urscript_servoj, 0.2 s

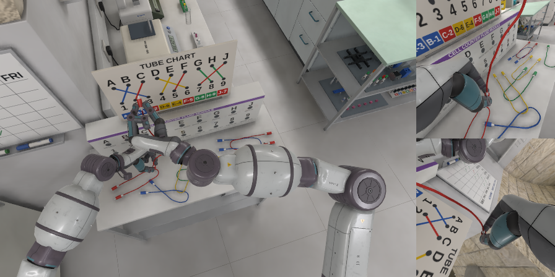R joints 152 29 -89 101 26 -36 -8, 854 118 1406, 99 1 13, -2 100 4, 0, tips 21 44 153, 24 73 156, 9 55 82. L joints 147 49 -108 88 124 -52 2, 828 166 1034, -20 -29 -93, -82 57 0, 0, tips 22 -42 153, 24 -72 155, 9 -54 88. Torso joints 305. Base. Camera 427 47 2002, 42 -13 -90, -29 -96 0
servoj([2.6497, 0.5002, -1.5499, 1.7543, 0.4538, -0.6275, -0.1378]) # right
rq_move(255) # right
set_thumb([0.021, 0.044, 0.153]) # right
set_index([0.024, 0.073, 0.156]) # right
set_middle([0.009, 0.055, 0.082]) # right
servoj([2.5687, 0.8500, -1.8873, 1.5332, 2.1608, -0.9070, 0.0429]) # left
rq_move(255) # left
set_thumb([0.022, -0.042, 0.153]) # left
set_index([0.024, -0.072, 0.155]) # left
set_middle([0.009, -0.054, 0.088]) # left
set_torso([0.305])
set_base([0.000, 0.000, 0.0000])

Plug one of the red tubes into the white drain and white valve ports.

servoj([2.6458, 0.5842, -1.5716, 1.8411, 0.5288, -0.6321, -0.1442]) # right
set_thumb([0.022, 0.049, 0.152]) # right
set_index([0.025, 0.066, 0.154]) # right
set_middle([0.009, 0.055, 0.081]) # right
servoj([2.5786, 0.8786, -1.8776, 1.5876, 2.0813, -0.8625, -0.0413]) # left
set_thumb([0.023, -0.052, 0.151]) # left
set_index([0.025, -0.064, 0.152]) # left
set_middle([0.009, -0.054, 0.084]) # left
set_torso([0.304])
set_base([0.000, 0.000, -0.0001])
